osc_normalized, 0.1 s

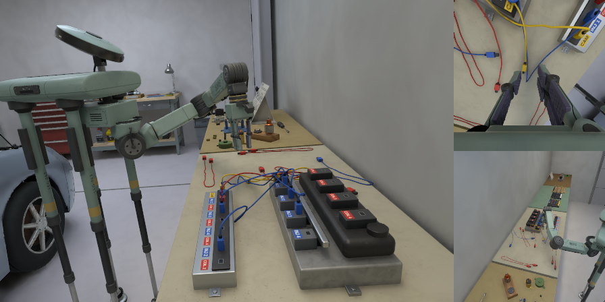R 723 -41 165, 7 -7 -100, -74 -68 0, 31. Base. Camera 977 -1020 447, -29 91 -29, 96 28 -8

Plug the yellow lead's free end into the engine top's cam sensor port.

[0.011, 0.019, -0.101, 0.069, 0.047, -0.076, 0.48, 0.000, 0.000, 0.000]
